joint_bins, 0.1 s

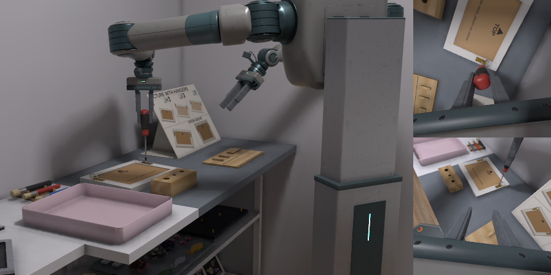R joints 85 22 -106 109 81 -29 -2, 517 135 244, -1 71 -71, 100 0 -1, 50. L joints 78 58 -89 91 -97 80 9, 617 437 194, 0 0 -100, 41 91 0, 32. Torso joints 875. Base. Camera -1403 1071 580, 89 -40 -21, -40 -91 0

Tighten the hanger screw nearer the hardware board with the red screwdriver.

128 128 128 128 128 128 128 100 128 127 128 126 129 129 171 1 128 128 128 128
